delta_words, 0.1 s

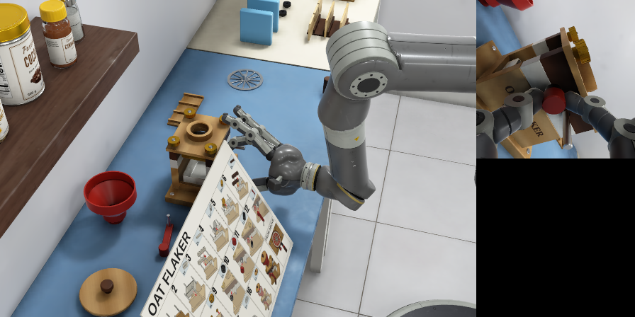R -23 988 1090, -92 5 39, 12 -91 40, 17, tips 0 -24 174, 30 95 176, 0 17 176, -30 101 174. Base. Camera 1098, 0 67 74, 100 1 0

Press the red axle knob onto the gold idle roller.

R right 4 near 1 tipaway 0 close 15t500522491m500468485r500506496 B500500500
